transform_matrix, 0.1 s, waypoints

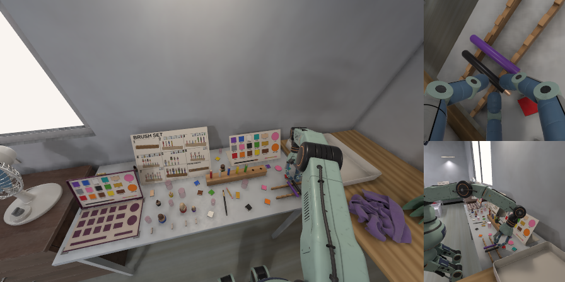R 411 -358 41, -54 10 -84, 84 8 -53, 16, tips 0 -16 147, 14 8 146, -14 8 147. Base. Camera 56 193 730, 73 -15 -67, -20 -98 0
matrix: -0.011 0.843 -0.538 0.411 0.991 0.079 0.104 -0.358 0.130 -0.532 -0.837 0.041; gripper: 0.016; thumb: 0.000 -0.016 0.147; index: 0.014 0.008 0.146; middle: -0.014 0.008 0.147
base: 0.000 0.000 0.000

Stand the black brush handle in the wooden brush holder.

matrix: -0.011 0.844 -0.537 0.410 0.992 0.079 0.104 -0.357 0.130 -0.531 -0.837 0.042; thumb: 0.000 -0.016 0.146; index: 0.013 0.007 0.147; middle: -0.015 0.008 0.147
